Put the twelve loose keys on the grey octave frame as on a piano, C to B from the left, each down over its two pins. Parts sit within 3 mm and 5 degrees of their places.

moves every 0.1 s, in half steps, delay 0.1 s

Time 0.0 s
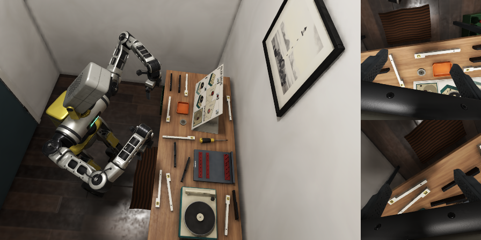C559 R487798374500600500541500591110e444760318 L492782464500600500541500591110e449738521

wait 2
L506500499498498496500
L514500498495496493500
L523502497493494490500
L531502495489490485500
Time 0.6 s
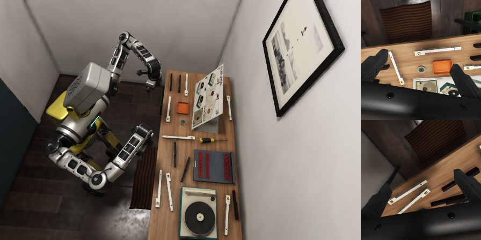C559 R486798374500600500541500591110e444760318 L495782463505600497538501592110e449740521

L539498494487488480500
L549496492483486477500
L556492489480486474500e498522510
L564488487478484470500e498526512
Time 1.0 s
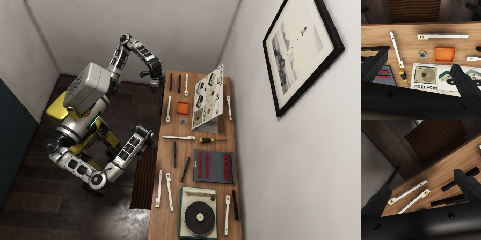C559 R487798374500600500541500591110e444760318 L505782461522596486530507595110e449745524

L571482487474482465500
L575474483471484463500
L578464479470484461500e508540509
L579452476466486458500e514544507
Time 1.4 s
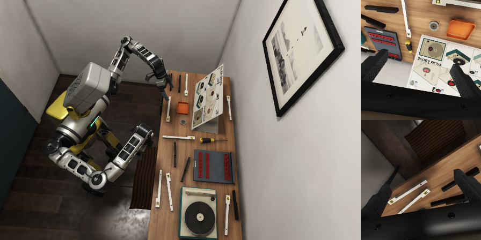C559 R486799374500600500541500591110e444760318 L521776458550582471521521596110e450753526

L579440472463490455500e516548506
L574430465460492454500e522546501
L567418458460496452500e527542497
L555404452458502448500e534538492
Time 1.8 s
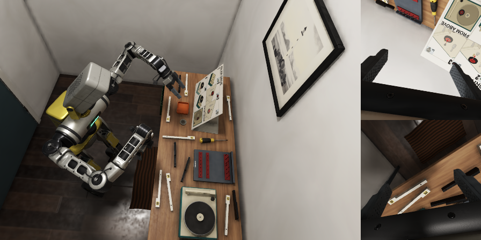C559 R486798374500600500541500591110e444759318 L538761450575548455526540588110e455764526

L541392443458508448500
L521382434459514446500
L499378428463520444500e541524478
Re498498501 L485380445482520434500e531510482
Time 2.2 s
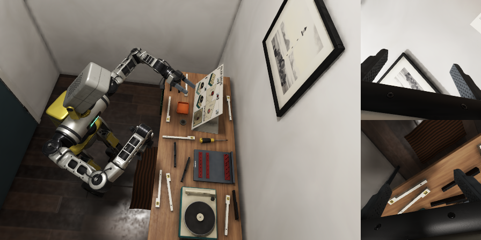C559 R487798374500600500541500591110e444759318 L543732434578494438557546568110e465771522

L482394478512508416500e512500493
L475410498531498406500e498498501
L465430495539496404500e493496505
L455450487544496407500e493496505
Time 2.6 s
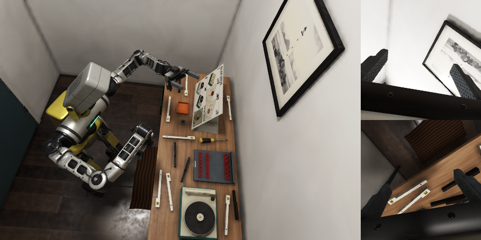C559 R486798374500600500541500591110e444759318 L537715433564463432570491571110e466770522

L447474479550496409500e493496503
L442494473550498410500
L442510466553500411500
L445528463555502415500
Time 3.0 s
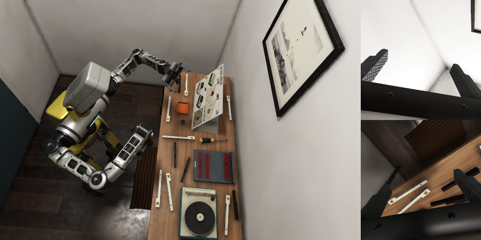C559 R486798374500600500541500591110e444759318 L525713427535458417538425554110e465770522

L452548464559504420500
L458568464559508426500
L456582458561518439500
L456594460563522453500
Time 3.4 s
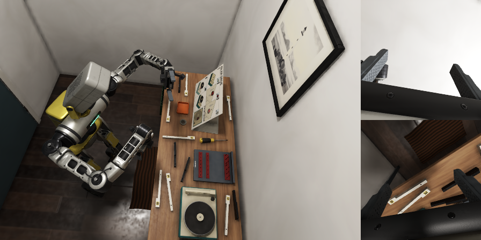C559 R486798374500600500541500591110e444759318 L514727418511487401490401512110e468771520

L467600473566522461500
L481602491568518466500
L497600508567512469500
Re498500501 L510594522566508471500e495440498
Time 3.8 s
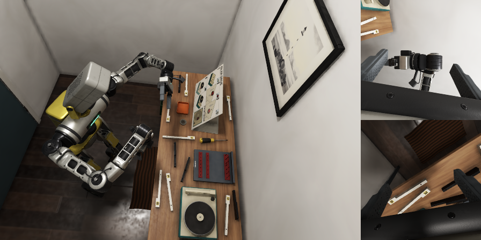C559 R487798374500600500541500591110e444759318 L510752416500540408460416463110e475771515

L520584535565502474500e491430500
L532584558575498472500e491434500
L542582578581494471500e496444495
L544564586577490475500e502458490
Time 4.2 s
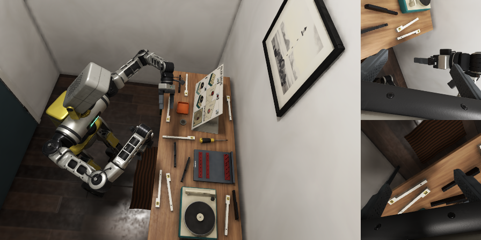C559 R486798374500600500541500591110e444759318 L515765424509572431450444434110e474760515

L536536572556490482500e504472489
L528522560545490487500
L525510557541488489500
L521504554535488489500
